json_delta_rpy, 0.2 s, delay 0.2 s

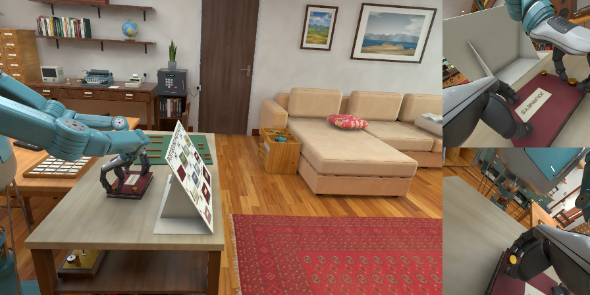R 446 -102 842, 0 1 -100, -77 64 1, 27, tips 15 26 124, 24 67 125, 6 68 126. L 552 -6 842, -21 -27 -94, -67 74 -6, 55, tips 17 -13 124, 21 -83 125, 5 -83 125. Base. Camera 293 -1109 1388, 49 79 -36, 86 -51 6

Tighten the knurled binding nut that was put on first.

{"right": {"position": {"x": 0.2, "y": -0.4, "z": 0.1}, "rotation": {"roll": -0.3, "pitch": 0.1, "yaw": 23.1}}, "left": {"grip": 0.61}}
